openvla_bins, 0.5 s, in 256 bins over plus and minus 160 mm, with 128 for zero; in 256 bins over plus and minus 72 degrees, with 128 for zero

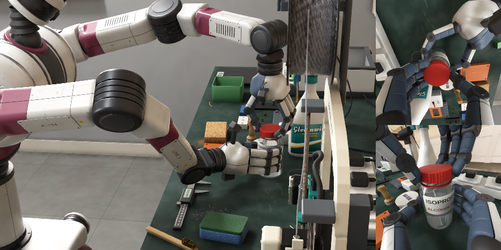R 203 68 1474, 86 -11 49, 50 33 -80, 56, tips 0 -38 145, 23 35 146, 0 36 147, -23 36 146. L 204 6 1453, 5 91 40, -92 -12 38, 46, tips 0 30 144, 23 -26 145, 0 -35 146, -23 -26 145. Camera 1496, -4 -91 -41

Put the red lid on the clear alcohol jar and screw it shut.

128 128 128 128 128 128 84 128 128 128 128 128 128 128 128 128 128 128 128 130 128 130 133 226 171 64 128 128 128 128 128 128 128 128 128 128 128 128
